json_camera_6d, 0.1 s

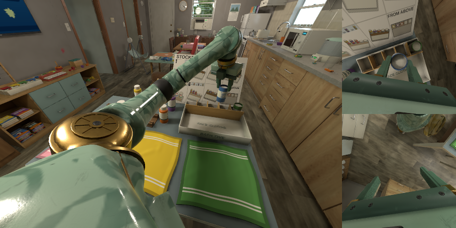R 398 276 -37, 0 79 61, -47 -54 70, 110. L 252 -129 573, 26 59 77, 69 44 -57, 42. Base. Head 62 38. Camera 433, 0 -79 -61
{"right": {"position": [0.398, 0.276, -0.037], "rotation": [-0.883, 0.288, -0.370, -0.469, -0.542, 0.698], "gripper": 0.110}, "left": {"position": [0.252, -0.129, 0.573], "rotation": [0.671, -0.682, 0.290, 0.692, 0.437, -0.574], "gripper": 0.042}, "base": [0.000, 0.000, 0.000], "head": [1.084, 0.662]}

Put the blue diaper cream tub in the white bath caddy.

{"right": {"position": [0.398, 0.276, -0.038], "rotation": [-0.883, 0.288, -0.370, -0.469, -0.543, 0.697], "gripper": 0.110}, "left": {"position": [0.277, -0.123, 0.586], "rotation": [0.676, -0.677, 0.292, 0.689, 0.439, -0.577], "gripper": 0.030}, "base": [0.000, 0.000, 0.000], "head": [1.083, 0.662]}
